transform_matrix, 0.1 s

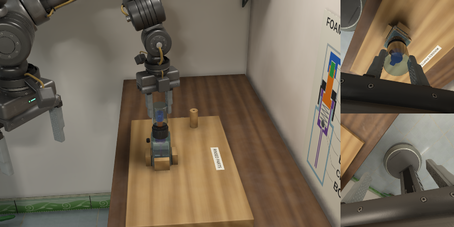R 360 -180 343, 0 0 -100, -42 -91 0, 110. L 522 248 202, 0 0 -100, 86 50 0, 44. Base. Camera 682 -754 738, -11 87 -47, 99 11 -3
right matrix: 0.906 -0.423 0.001 0.360 -0.423 -0.906 -0.002 -0.180 0.002 0.001 -1.000 0.343; gripper: 0.110
left matrix: -0.503 0.864 0.002 0.522 0.864 0.503 -0.001 0.248 -0.002 0.002 -1.000 0.202; gripper: 0.044
base: 0.000 0.000 0.000

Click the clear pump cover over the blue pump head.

left matrix: -0.499 0.867 0.002 0.522 0.867 0.499 -0.001 0.248 -0.002 0.001 -1.000 0.194; gripper: 0.038
